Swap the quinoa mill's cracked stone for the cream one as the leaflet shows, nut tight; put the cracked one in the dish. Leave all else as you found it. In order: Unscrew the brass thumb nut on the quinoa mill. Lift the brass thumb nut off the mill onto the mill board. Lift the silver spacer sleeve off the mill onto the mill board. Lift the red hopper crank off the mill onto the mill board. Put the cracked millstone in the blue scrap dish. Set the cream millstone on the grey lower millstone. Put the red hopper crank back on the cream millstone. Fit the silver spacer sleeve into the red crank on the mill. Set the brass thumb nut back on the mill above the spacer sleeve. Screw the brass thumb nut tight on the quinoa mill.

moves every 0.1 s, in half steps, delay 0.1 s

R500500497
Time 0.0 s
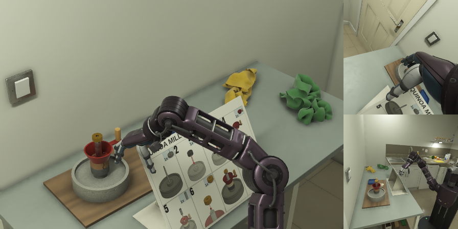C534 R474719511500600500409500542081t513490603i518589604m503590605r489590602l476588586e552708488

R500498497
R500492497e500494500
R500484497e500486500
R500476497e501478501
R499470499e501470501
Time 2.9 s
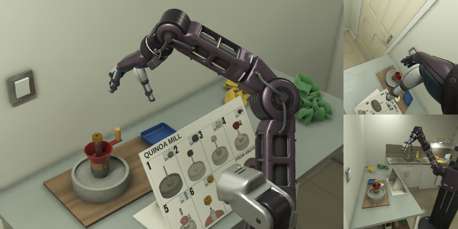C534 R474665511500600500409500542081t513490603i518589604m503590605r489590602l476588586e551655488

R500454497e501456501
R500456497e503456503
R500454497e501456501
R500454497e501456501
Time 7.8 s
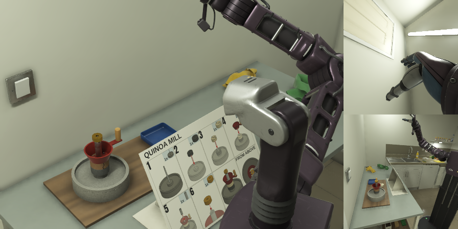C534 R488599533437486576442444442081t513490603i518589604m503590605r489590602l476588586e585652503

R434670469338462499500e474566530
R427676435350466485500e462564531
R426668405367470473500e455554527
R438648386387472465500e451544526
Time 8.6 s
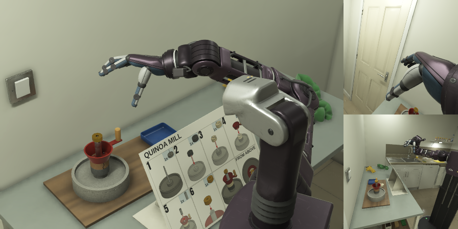C534 R467661502438574475426455549081t513490603i518589604m503590605r489590602l476588586e567676513

R502558411462488461500
R505544427472492468500e485476505
R507532447480494474500
R508518467488498484500
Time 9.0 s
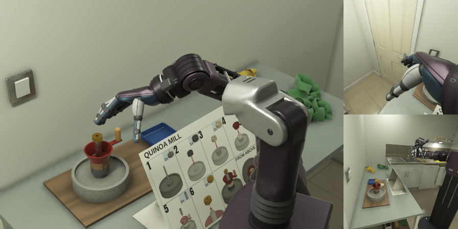C534 R467673483461577449414491551081t513490603i518589604m503590605r489590602l476588586e557679515

R506510481494498492500
Re515472498
hold
hold
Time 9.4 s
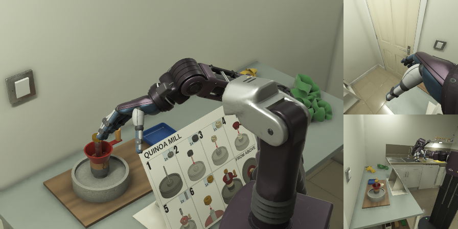C534 R469676478468576444413500550081t513490603i518589604m503590605r489590602l476588586e558676515

hold
hold
hold
R498500496
R497498495
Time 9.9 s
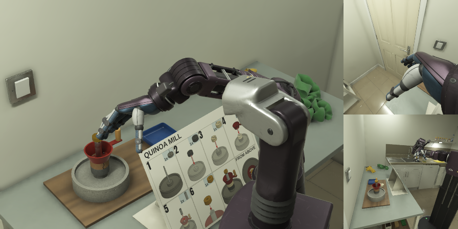C534 R469676479468576444413500550081t513490603i518589604m503590605r489590602l476588586e559674515

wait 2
R500500497
hold
E499501
E485516
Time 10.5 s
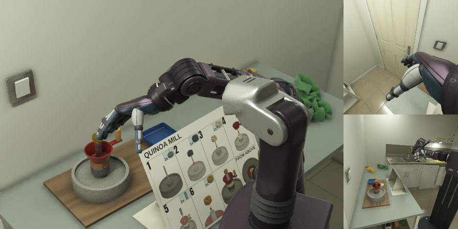C534 R468676478467576444413500550081t513490603i518589604m503590605r489590602l476588586e559674515

E459544
E430576
E411596
E412595
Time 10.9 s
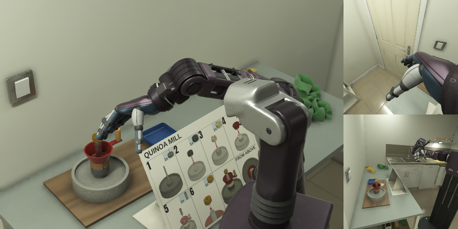C534 R468676478468576444413500550081t513490603i518589604m503590605r489590602l476588586e559674515

E434571
hold
hold
hold
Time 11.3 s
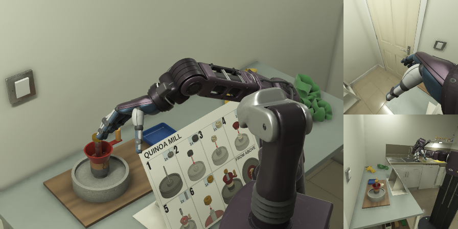C534 R468676478467576444413500550081t513490603i518589604m503590605r489590602l476588586e559674515

hold
hold
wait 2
B499498502
B498493506
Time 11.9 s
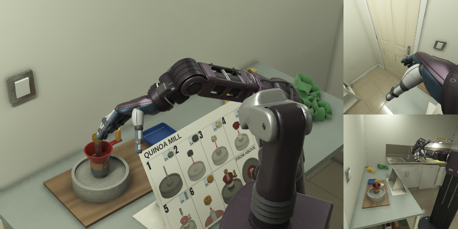C534 R468676478467576444413500550081t513490603i518589604m503590605r489590602l476588586e559674515

B495486512
B493478518
B490471525
B488464530
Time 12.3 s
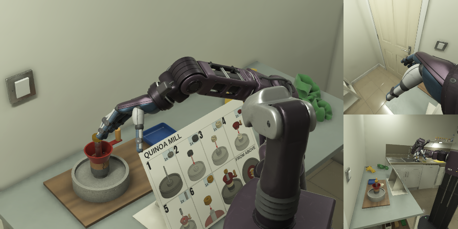C534 R469676479469576443412500547081t513490603i518589604m503590605r489590602l476588586e559674520

B486459535
B485453540
B484449544
B483445547
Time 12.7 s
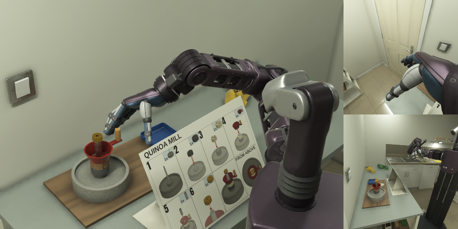C534 R473676485475576440408500539081t513490603i518589604m503590605r489590602l476588586e558674533

B482442550
B481439551
B481438553
B481438552
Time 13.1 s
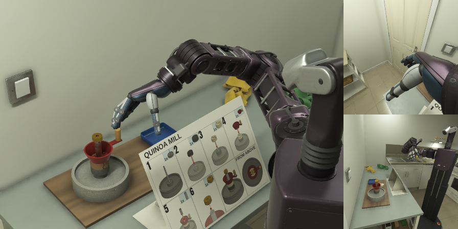C534 R478676493484576437403500525081t513490603i518589604m503590605r489590602l476588586e555674552

B481439552
B482440551
B483443549
B483446546
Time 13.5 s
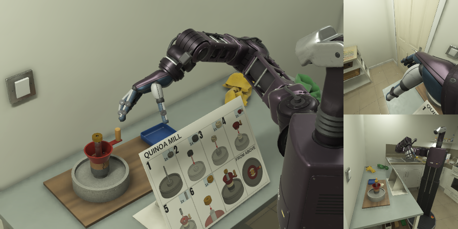C534 R481676502493576436401500510081t513490603i518589604m503590605r489590602l476588586e548674572

B484451542
B486456538
B487462533
B489468528
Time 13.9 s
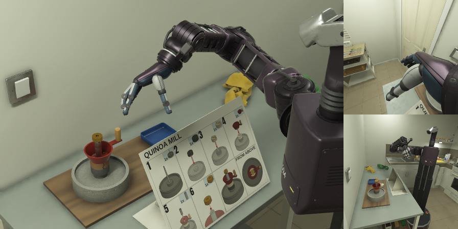C534 R483676509501576435400500498081t513490603i518589604m503590605r489590602l476588586e540674587

B491474522
B494481516
B496489509
hold
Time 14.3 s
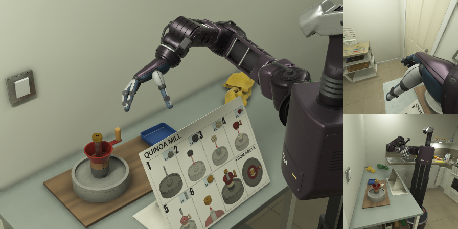C534 R483676514506576436400500491081t513490603i518589604m503590605r489590602l476588586e535674595

hold
hold
hold
hold
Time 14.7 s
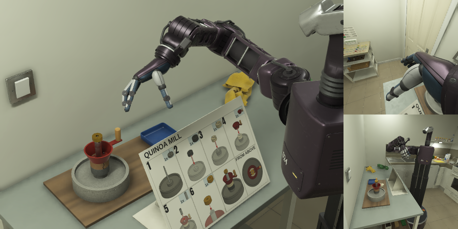C534 R483676513506576436400500491081t513490603i518589604m503590605r489590602l476588586e535674596

hold
hold
hold
hold
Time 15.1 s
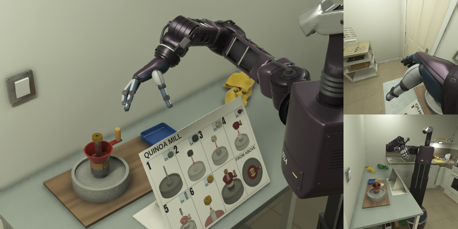C534 R483676514506576436400500491081t513490603i518589604m503590605r489590602l476588586e535674596

Rm500498500
Ri498500500m500483498r500489501l500497502
Ri496500500m500460486r500467495l501480506
Ri496500500m501453466r501449473l505453495
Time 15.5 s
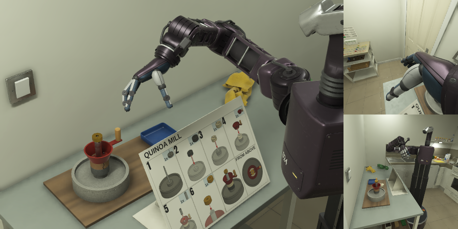C534 R483676514506576436400500491081t513490603i517589604m503584605r490587603l476587586e535674596

Ri497500500m502468462r502459457l506449470
Rm501488473r502479464l504469461
Rr501496483l501493471
Rl500500490
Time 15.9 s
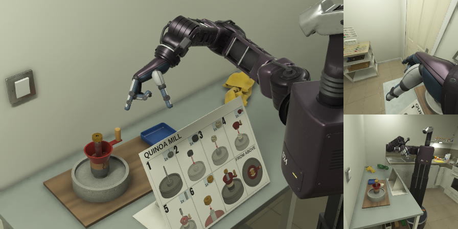C534 R483676514506576436400500491061t513490603i513589604m505537566r491534563l482531562e535674596

Rt500502501i500498501r500500495l500501496
R491510515502504499500t500512501i500489501
R479522538504508499500r500500497
R467536563506512501500t500512500i500487500
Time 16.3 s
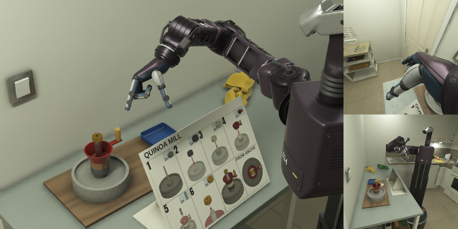C534 R483677514506576436400500491055t513493604i513585605m505537563r492533556l482533551e536674596

R459546580507514499500t500511500i500488500
R455550588507516499500t500506500i500496500
R452552590509516498500t501519498i501482498m501499498r500500499l500500499
R451552589510516500500t500503500i500496500m500500499r500501500l501500500
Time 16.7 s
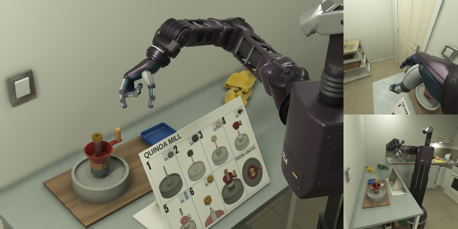C534 R475685529501579439400501500033t513508605i513570605m505537563r492533556l482533550e544673600

R451552589510516500500t500502500
R453552588510518500500
R451552589509518498500
R451554586509518498500
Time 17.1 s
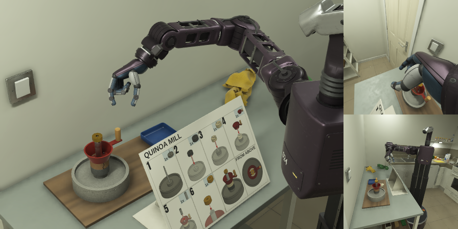C534 R465695548495582443401501511025t513514604i513565605m505537562r492534556l483533550e549673601

R451554586508516501500
R451556586508516501500
R451556586510516500500
R455554578509516498500
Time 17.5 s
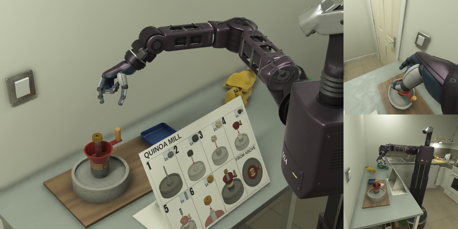C534 R455706565490585449402501522025t513514604i513566605m505537562r492534556l483533550e547674601

R457550568507516499500
R466544551506512501500
R475536533506510501500
R486522514r500499500
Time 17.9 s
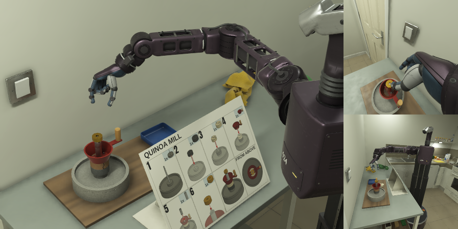C534 R446717580486587454405501531025t513514604i513566605m505537562r492534556l483533550e542678599

R494510502
R499500498
hold
hold
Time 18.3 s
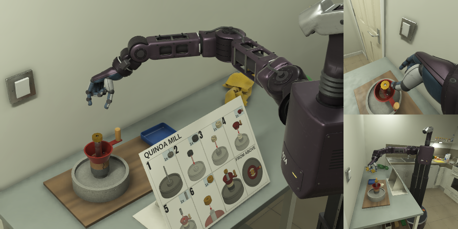C534 R444720582485588455406500533025t513514604i513566605m505537562r492533556l483533550e540680598

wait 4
R502498496
hold
hold
R502502493503510497500
R501506489506518492500
R500510484510528490500
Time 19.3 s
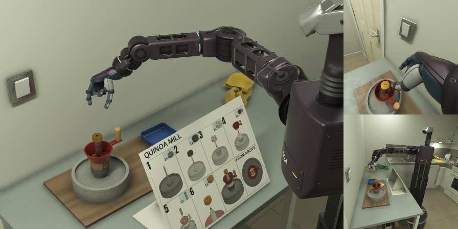C534 R444720582484588456406501535025t513514604i513566605m505537562r492533556l483533550e540680598

R497510484510532487500
R496512483511536488500
R496512483511536486500
R497514484511536486500e469504484
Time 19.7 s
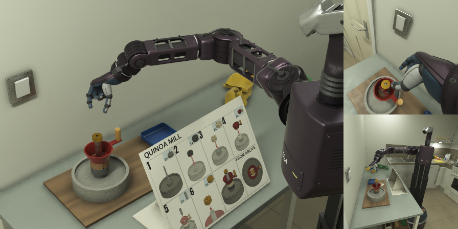C534 R443722580483592465416505554025t513514604i513566605m505537562r492533556l483533550e537681597

R497512484511536486500e466506481
R497512484513536487500
R499514483513536487500
R499514483510534487500e460506473
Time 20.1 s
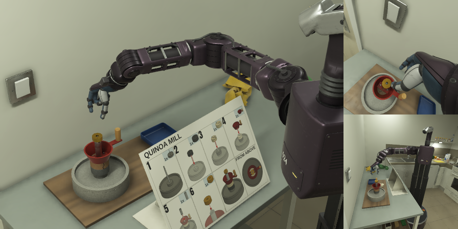C534 R443725578485596477432507573025t513514604i513566605m505537562r492533556l483533550e531683593

R498516481510534487500e457478473
R497514484510532487500e449448469
R497512487511532488500e449434466
R500512490510532487500
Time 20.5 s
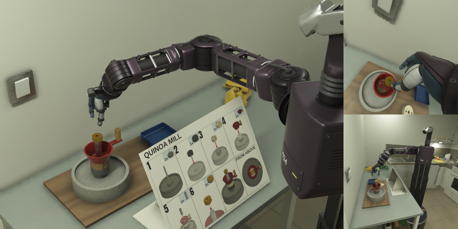C534 R442728575489598486452507587025t513514604i513566605m505537562r492533556l483533550e522680587

R500514490510534487500
R500514490511534486500e444446437
R498510491511532488500e450446435
R501508494510524490500e461468446
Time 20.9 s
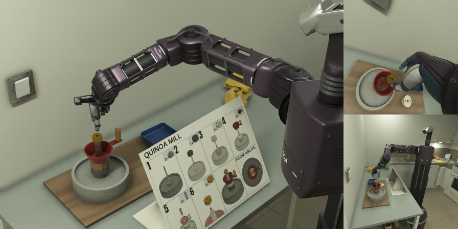C534 R442731573495600495473504596025t513514604i513566605m505537562r492533556l483533550e512669578

R502506496506518492500e473486460
R503504497505512496500
hold
hold
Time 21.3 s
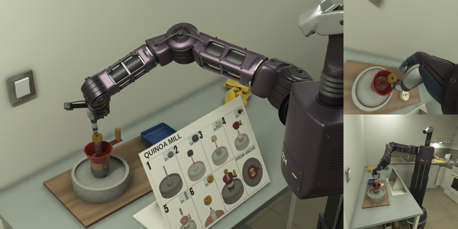C534 R441733573500600500487500599025t513514604i513566605m505537562r492533556l483533550e506664569

hold
R503500497
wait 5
R504498499
hold
